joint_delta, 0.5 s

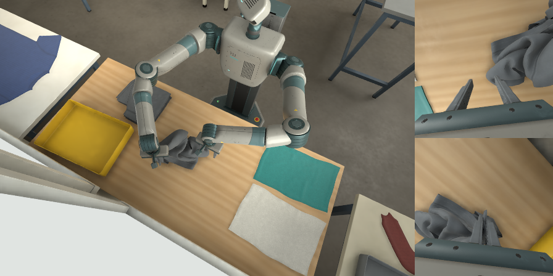R joints 98 19 -104 61 102 -83 8, 764 -152 877, 0 0 -100, 53 -85 0, 7. L joints 108 21 -109 97 106 -76 71, 604 59 900, -1 0 -100, -1 -100 0, 64. Torso joints 605. Base. Camera 939 215 1986, -34 -17 -92, -48 88 1

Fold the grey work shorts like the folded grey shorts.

R491517496499496509523498 L490449482393522505663500 B500500500
